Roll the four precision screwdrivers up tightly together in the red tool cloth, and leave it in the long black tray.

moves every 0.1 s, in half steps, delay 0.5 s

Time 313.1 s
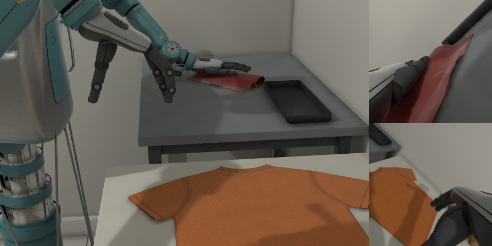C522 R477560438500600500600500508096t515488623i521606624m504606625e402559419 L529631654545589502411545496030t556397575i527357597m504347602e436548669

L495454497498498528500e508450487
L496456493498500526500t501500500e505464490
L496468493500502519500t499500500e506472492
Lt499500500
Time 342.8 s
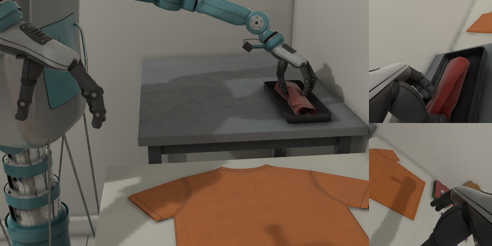C522 R454560417500600500599500483096t515488623i521606624m504606625e376559417 L576612589511599494415512552045t515483624i521424625m504423625e487546627

L440450504502484506500t500506500i500494500m500494500
L420454504502480508500t500513500i500487500m500486500
L408454506503476510500t500517499i500484499m500483500
L403454505503474510500t500514499i500487499m500486500
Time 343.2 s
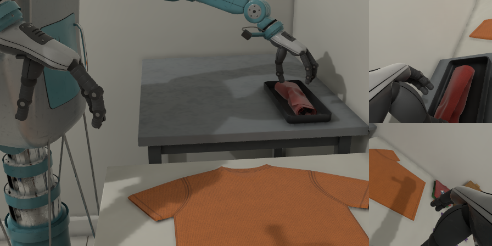C522 R454560417500600500599500483096t515488623i521606624m504606625e376559417 L575602589511599494415512551066t515493624i521413625m504413625e486539631

L403454505503472510500
L405452505503474510500e462470539
L411456505503476510500
L442474504502484508500
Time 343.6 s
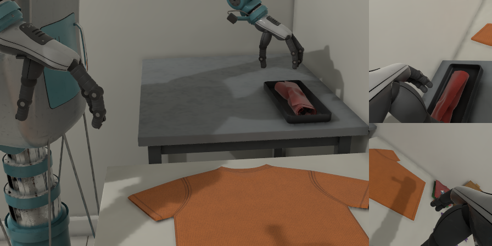C522 R454560417500600500599500483096t515488623i521606624m504606625e376559417 L561591590508600497409508541081t515501625i521405626m504405626e481528643

L479492500
hold
L502500499
hold
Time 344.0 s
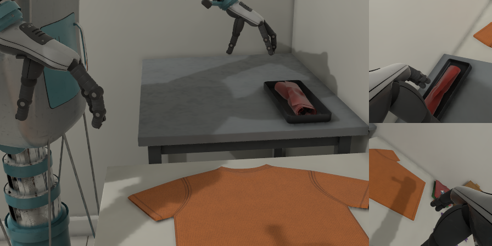C522 R454560417500600500599500483096t515488623i521606624m504606625e376559417 L543582592503600499403503525096t515512623i521394624m504394626e472521654

hold
L499500498
L499498498
hold
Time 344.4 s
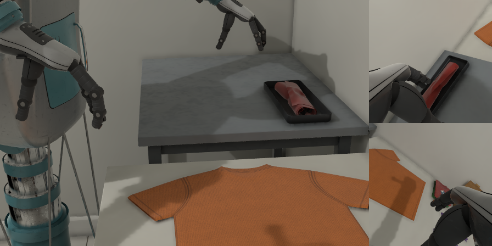C522 R454560417500600500599500483096t515488623i521606624m504606625e376559417 L536579592500600500402500518096t515512623i521394624m504394626e470520656

hold
hold
hold
hold
hold
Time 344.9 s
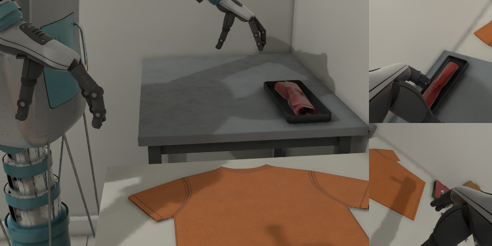C522 R454560417500600500599500483096t515488623i521606624m504606625e376559417 L536579592500600501402500518096t515512623i521395624m504394626e470520656

hold
hold
hold
hold
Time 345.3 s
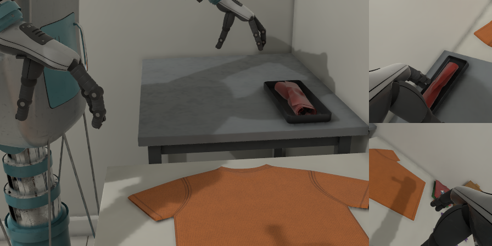C522 R454560417500600500599500483096t515488623i521606624m504606625e376559417 L536579592500600500402500518096t515512623i521394624m504394626e470520656

hold
hold
hold
hold
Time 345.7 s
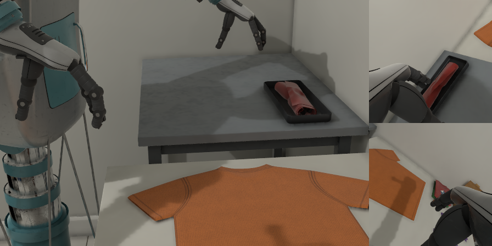C522 R454560417500600500599500483096t515488623i521606624m504606625e376559417 L536579592500600500402500518096t515512623i521394624m504394626e470520656

done
